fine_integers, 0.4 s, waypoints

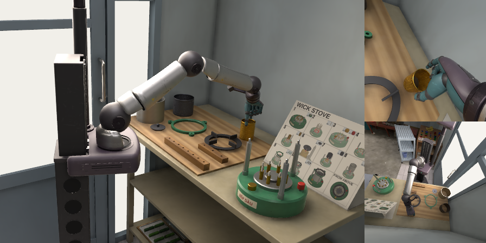R 713 260 105, 0 0 -100, 56 83 0, 57, tips 15 -3 124, 15 96 125, 7 43 75, -10 40 66, -21 39 59. Base. Camera -28 -1377 776, 23 90 -37, 97 -22 6
71290,25955,10514,9157,30045,-30,5735,1524,-263,12425,1482,9600,12546,659,4343,7456,-989,3997,6607,-2106,3928,5930,0,0,0

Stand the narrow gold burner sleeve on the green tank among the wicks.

71285,25924,9320,9141,30068,-24,5762,1551,-292,12410,1485,9618,12543,656,4330,7402,-1003,4005,6541,-2151,3918,5871,-4,2,0
